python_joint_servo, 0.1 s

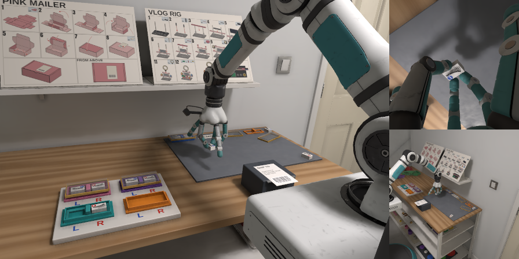R joints -4 40 89 0 50 85, 657 40 74, 1 0 -100, 16 -99 0, 22, tips 0 -19 147, 103 -34 137, 10 15 147, -11 16 146, -104 -34 137. Torso joints 701. Base. Camera -149 446 453, 87 -36 -34, -37 -93 4
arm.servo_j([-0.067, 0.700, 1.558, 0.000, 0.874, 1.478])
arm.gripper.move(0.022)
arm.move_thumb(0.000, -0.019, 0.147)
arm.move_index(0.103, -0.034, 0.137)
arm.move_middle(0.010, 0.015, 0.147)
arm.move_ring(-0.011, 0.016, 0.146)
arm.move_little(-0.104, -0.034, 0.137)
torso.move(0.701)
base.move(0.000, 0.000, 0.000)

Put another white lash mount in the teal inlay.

arm.servo_j([-0.166, 0.648, 1.631, 0.000, 0.857, 1.407])
arm.gripper.move(0.006)
arm.move_thumb(0.000, -0.015, 0.145)
arm.move_index(0.102, -0.033, 0.138)
arm.move_middle(0.009, 0.010, 0.145)
arm.move_ring(-0.011, 0.014, 0.146)
arm.move_little(-0.103, -0.034, 0.138)
